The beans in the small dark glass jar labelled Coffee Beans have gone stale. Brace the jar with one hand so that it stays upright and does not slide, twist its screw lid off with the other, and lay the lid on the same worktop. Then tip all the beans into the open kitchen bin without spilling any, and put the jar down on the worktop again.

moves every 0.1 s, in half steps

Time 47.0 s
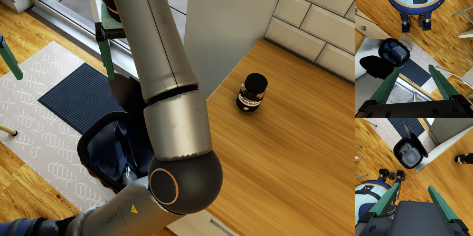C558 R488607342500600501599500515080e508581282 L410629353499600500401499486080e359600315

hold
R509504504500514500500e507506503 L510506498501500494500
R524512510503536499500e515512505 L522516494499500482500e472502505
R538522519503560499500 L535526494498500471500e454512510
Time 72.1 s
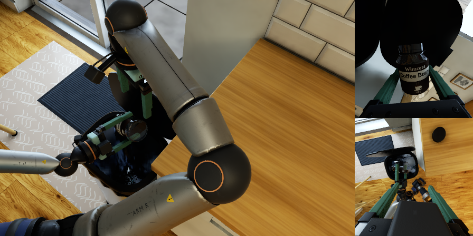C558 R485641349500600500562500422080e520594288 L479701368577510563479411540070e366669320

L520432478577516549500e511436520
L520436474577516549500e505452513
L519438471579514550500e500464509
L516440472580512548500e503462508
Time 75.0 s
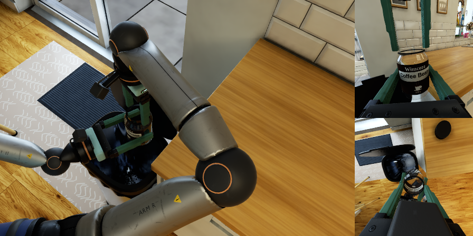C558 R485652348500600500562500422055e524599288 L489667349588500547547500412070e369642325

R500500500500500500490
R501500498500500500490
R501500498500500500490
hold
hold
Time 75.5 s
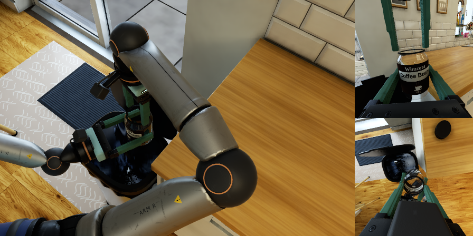C558 R485652348500600500562500422055e524599288 L489667349588500547547500412070e369642325

hold
hold
L497500501500500500514
hold
hold
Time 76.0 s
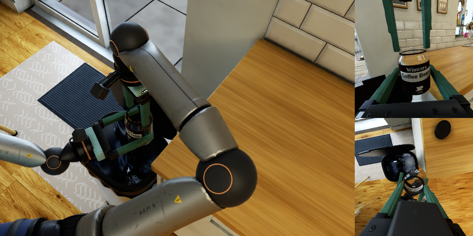C558 R485653348500600500562500422055e524599288 L489667349588500548548500412080e369642325

hold
L491500492
L469500482
L448500473
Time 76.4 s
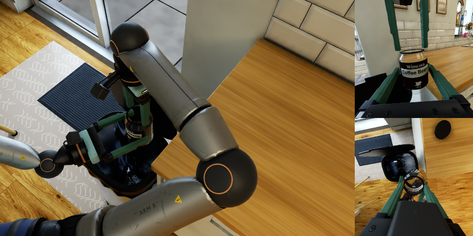C558 R485653348500600500562500422055e524599288 L486667347588500547547500412080e366641326

L436502468
R511496496 L439500469
R532496488 L450500474
R553496479 L469500482
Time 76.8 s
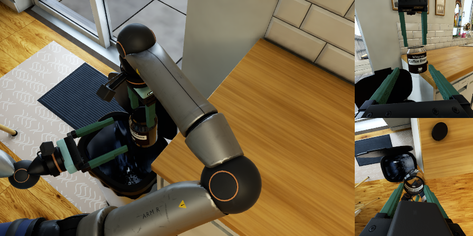C558 R490652346500600500562500422055e526601286 L472667340588500547547500412080e356640327

R571496472 L486500492
R582494468e534544456
R587496466e520522443
R584498467e509506440
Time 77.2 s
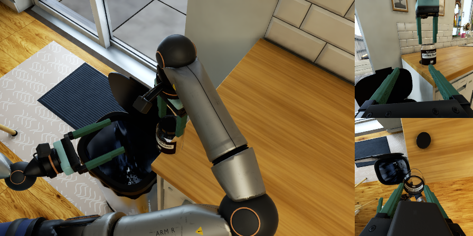C558 R508652339499600500562501422055e533610277 L471667339588500547547500412080e354640327

R576506470e501496444
R563518475e494488449
R547528481e492486459
R530532487e494492473
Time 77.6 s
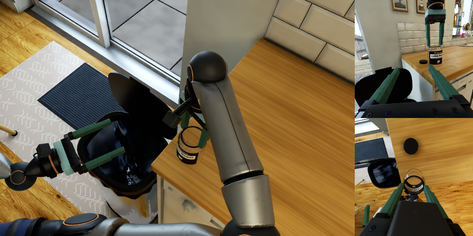C558 R520657335500600500562500422055e533609266 L471667339588500547547500412080e354640327

R517536492500500500500e500502485
R508530497
hold
hold
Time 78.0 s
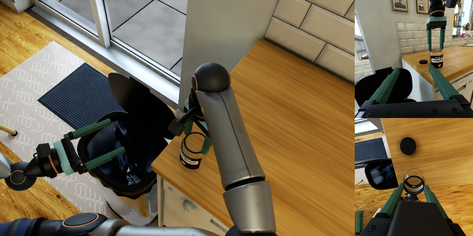C558 R522662334500600500562500422055e533610264 L471667339588500547547500412080e354640327

R500500500
hold
R500502500500500500525
hold
R500500500
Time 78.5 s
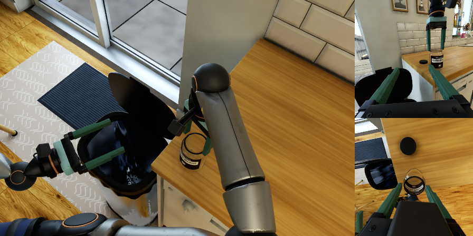C558 R522662334500600500562500422064e533610264 L471667339588500547547500412080e354640327

hold
hold
hold
R501486498
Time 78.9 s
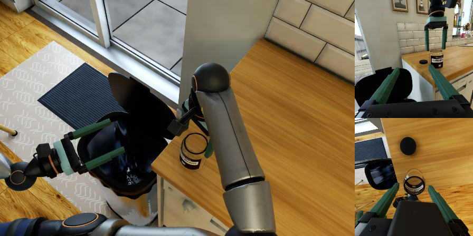C558 R522662334500600500562500422080e533610264 L471667339588500547547500412080e354640327

R499460497
R491442490
R480434476e480470485
R474438469e469456476
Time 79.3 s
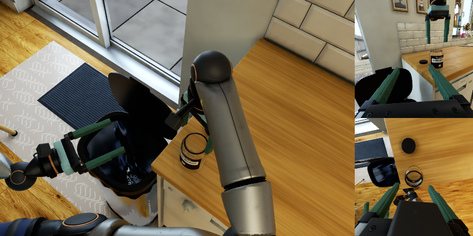C558 R520651331500600500562500422080e531606262 L471667339588500547547500412080e354640327

R474450474e471458476
R484468482
hold
hold
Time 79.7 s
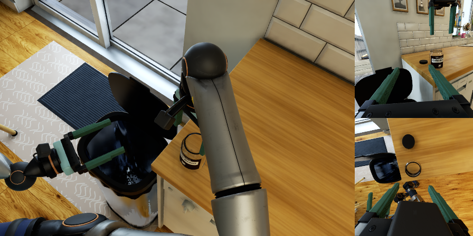C558 R516643327500600500562500422080e527600258 L471667339588500547547500412080e354640327

hold
hold
R500500500
hold
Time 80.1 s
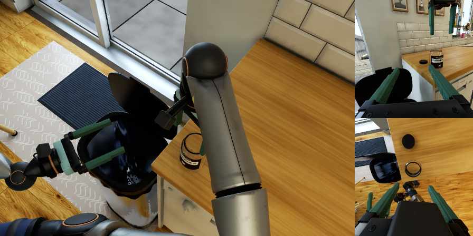C558 R516643327500600500562500422080e527600258 L471667339588500547547500412080e354640327

hold
hold
hold
hold
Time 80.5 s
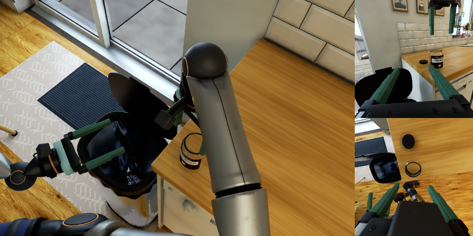C558 R516643327500600500562500422080e527600258 L471667339588500547547500412080e354640327

done
